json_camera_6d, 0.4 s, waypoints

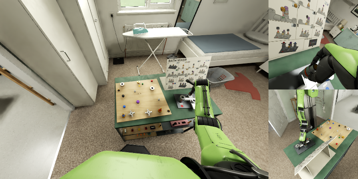R 509 22 786, 0 60 80, 78 -50 38, 13, tips 12 28 125, 19 67 125, 6 44 70, -10 42 62. Base. Camera 734, 0 -60 -80
{"arm": {"position": [0.509, 0.022, 0.786], "rotation": [-0.625, -0.622, 0.472, 0.781, -0.499, 0.376], "gripper": 0.013, "thumb": [0.012, 0.028, 0.125], "index": [0.019, 0.067, 0.125], "middle": [0.006, 0.044, 0.070], "ring": [-0.010, 0.042, 0.062]}, "base": [0.000, 0.000, 0.000]}

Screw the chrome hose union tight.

{"arm": {"position": [0.508, 0.021, 0.785], "rotation": [-0.627, -0.620, 0.472, 0.779, -0.499, 0.380], "gripper": 0.019, "thumb": [0.015, 0.023, 0.124], "index": [0.016, 0.073, 0.125], "middle": [0.006, 0.044, 0.069], "ring": [-0.010, 0.042, 0.061]}, "base": [0.000, 0.000, 0.000]}
